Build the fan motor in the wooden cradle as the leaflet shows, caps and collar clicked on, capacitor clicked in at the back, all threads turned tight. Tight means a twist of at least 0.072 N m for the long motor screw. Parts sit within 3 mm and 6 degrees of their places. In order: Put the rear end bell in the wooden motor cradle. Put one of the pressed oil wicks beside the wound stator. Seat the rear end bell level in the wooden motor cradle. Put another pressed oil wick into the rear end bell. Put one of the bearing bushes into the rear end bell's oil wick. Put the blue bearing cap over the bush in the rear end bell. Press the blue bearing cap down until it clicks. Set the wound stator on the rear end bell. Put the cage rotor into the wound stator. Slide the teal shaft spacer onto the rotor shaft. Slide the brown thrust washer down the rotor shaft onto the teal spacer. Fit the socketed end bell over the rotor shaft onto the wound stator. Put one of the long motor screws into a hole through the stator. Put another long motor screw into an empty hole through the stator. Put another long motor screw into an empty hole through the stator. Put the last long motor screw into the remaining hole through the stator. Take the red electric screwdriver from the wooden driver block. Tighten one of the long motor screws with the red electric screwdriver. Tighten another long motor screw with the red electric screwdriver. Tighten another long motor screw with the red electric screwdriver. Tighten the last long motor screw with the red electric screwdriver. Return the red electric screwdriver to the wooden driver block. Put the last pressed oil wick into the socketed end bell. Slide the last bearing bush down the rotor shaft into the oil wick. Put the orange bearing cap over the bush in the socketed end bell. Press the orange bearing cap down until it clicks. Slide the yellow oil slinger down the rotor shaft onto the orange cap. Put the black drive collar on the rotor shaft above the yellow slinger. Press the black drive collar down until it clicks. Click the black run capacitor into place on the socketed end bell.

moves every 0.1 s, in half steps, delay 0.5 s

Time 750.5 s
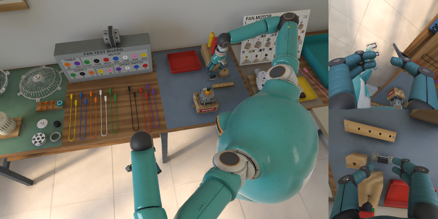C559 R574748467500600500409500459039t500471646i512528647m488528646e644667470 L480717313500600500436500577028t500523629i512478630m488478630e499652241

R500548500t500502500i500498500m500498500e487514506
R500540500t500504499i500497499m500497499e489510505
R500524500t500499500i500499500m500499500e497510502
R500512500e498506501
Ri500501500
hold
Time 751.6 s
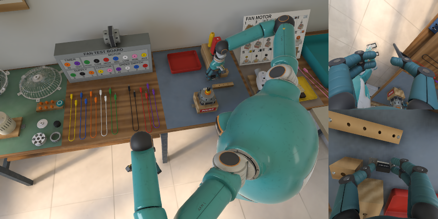C559 R574760467500600500409500458034t500474645i512525647m488525646e642672472 L480717313500600500436500577028t500523629i512478630m488478630e499652241

Rt500506498i500496499m500496499
Rt500508497i500494498m500494498
hold
Rt500507498i500496499m500493498
hold
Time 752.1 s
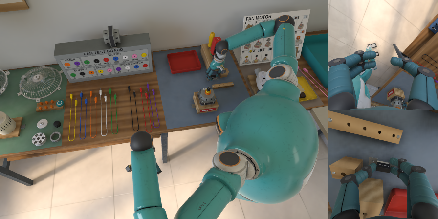C559 R574760467500600500409500458028t500477646i512522646m488522647e642671472 L480717313500600500436500577028t500523629i512478630m488478630e499652241

hold
R499484498m500492498
R500468496500496500500
R497460488500474500500
R497460480500452500500
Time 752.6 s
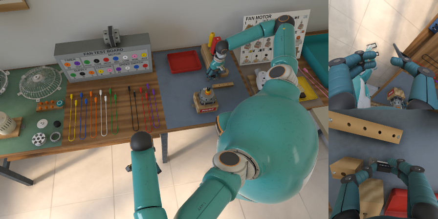C559 R574760467500600500409500458024t500479644i512517645m488522646e642671472 L480717313500600500436500577028t500523629i512478630m488478630e499652241

R496462479500438500500
R494466478500432500500
R491468477500430500500
R491468477500430500500
R490470476500430500500
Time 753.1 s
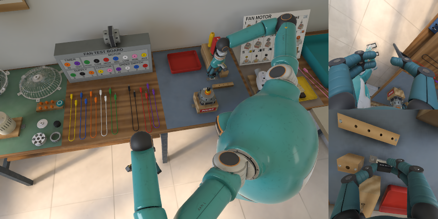C559 R573753465500600500415500447022t500479644i512515644m488523646e643669471 L480717313500600500436500577028t500523629i512478630m488478630e499652241

R488472477500432500500
R485474476500432500500
R484474474500430500500
R483474473500430500500
R483476473500430500500e477496505
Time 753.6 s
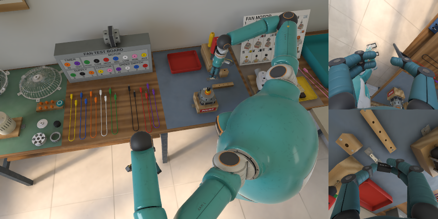C559 R571744459500600500463500407022t500479644i512515644m488523646e643666471 L480717313500600500436500577028t500523629i512478630m488478630e499652241

R483478473500430500500
R482478471501430502500
R481480469501430502500
R481482469500430500500
R480482468500430500500
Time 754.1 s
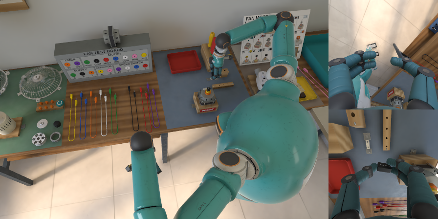C559 R567737452500600499526499404022t500479644i512515644m488523646e639667472 L480717313500600500436500577028t500523629i512478630m488478630e499652241

R482482467500430500500
R484482467500432500500e466500502
R484484467500432500500e469498503
R483482466501430502500
R485484465500430500500m500490497
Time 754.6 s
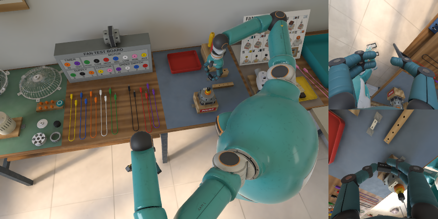C559 R563732445500600500575500434022t500479644i512515644m488523646e632667473 L480717313500600500436500577028t500523629i512478630m488478630e499652241

R485486465500430500500
R486490466500436500500
R488496470500454500500
R491504475500474500500
R496506486500490500500
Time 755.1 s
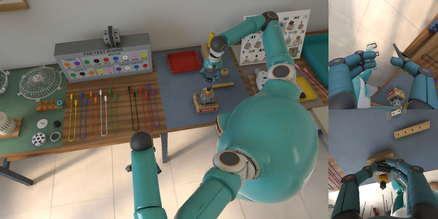C559 R558727435500600500600500500022t500479644i512515644m488523646e622668474 L480717313500600500436500577028t500523629i512478630m488478630e499652241

hold
hold
R500504500502500499500
R498510501502498496500
R497516499501498494500
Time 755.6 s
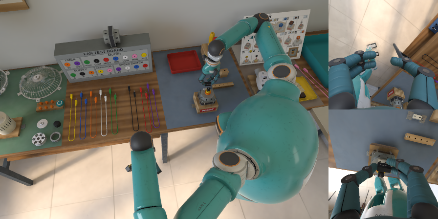C559 R554726428500600500591500541022t500479645i512515644m488522646e613670474 L480717313500600500436500577028t500523629i512478630m488478630e499652241

R497518499503498493500
R499514498
R501510497
hold
R500506500
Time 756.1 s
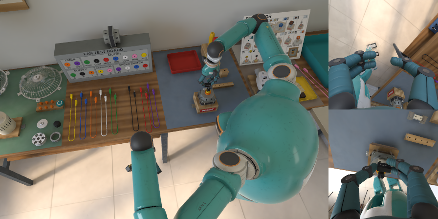C559 R554727427502600501590498543022t500479645i512515644m488522646e611671474 L480717313500600500436500577028t500523629i512478630m488478630e499652241

hold
hold
hold
Rt500513496i500494498m500485495
Rt500522491i500487495m500478492
